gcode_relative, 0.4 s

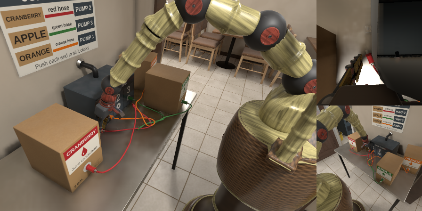R 663 409 29, 25 11 -96, 31 -95 -3, 48. Base. Camera 35 769 686, 51 -64 -58, -74 -67 9

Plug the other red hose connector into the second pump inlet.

G91 G1 X0.5 Y0.2 Z-3.9
